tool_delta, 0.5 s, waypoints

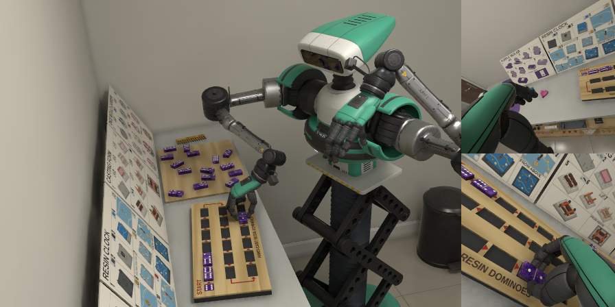R -28 954 1391, -4 100 -4, -100 -4 -7, 22, tips 15 29 124, 24 65 125, 6 66 126, -10 43 56, -22 42 51. L 235 573 1092, -3 100 -1, 83 3 55, 96, tips 15 12 123, 21 -106 124, 4 -106 125, -13 -107 122, -28 -104 102. Base. Camera 992, -3 46 89, 100 7 0

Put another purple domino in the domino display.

R501500498500500500513t500492500i501507500m500508500r500498502l500500502 L500500500 B500500500
